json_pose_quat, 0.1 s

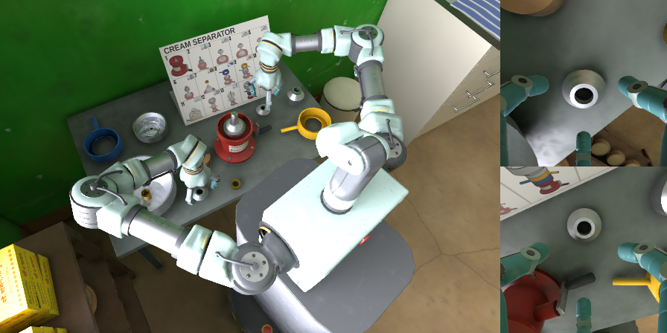R 514 -274 108, 0 1 -100, -92 -40 -1, 80, tips 0 -48 147, 42 24 147, -42 24 147. L 401 128 45, 0 1 -100, -50 -87 -1, 81, tips 0 48 147, 42 -24 146, -42 -24 147. Base. Camera -47 325 1055, 35 -33 -88, -65 -76 3
{"right": {"position": [0.514, -0.274, 0.108], "rotation": [0.005, -0.837, 0.547, 0.003], "gripper": 0.080, "thumb": [0.000, -0.048, 0.147], "index": [0.042, 0.024, 0.147], "middle": [-0.042, 0.024, 0.147]}, "left": {"position": [0.401, 0.128, 0.045], "rotation": [0.003, -0.966, 0.259, 0.001], "gripper": 0.081, "thumb": [0.000, 0.048, 0.147], "index": [0.042, -0.024, 0.146], "middle": [-0.042, -0.024, 0.147]}, "base": [0.000, 0.000, 0.000]}

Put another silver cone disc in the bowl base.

{"right": {"position": [0.532, -0.288, 0.060], "rotation": [0.002, -0.862, 0.506, 0.001], "gripper": 0.081, "thumb": [0.000, -0.049, 0.147]}, "left": {"index": [0.042, -0.024, 0.147]}}
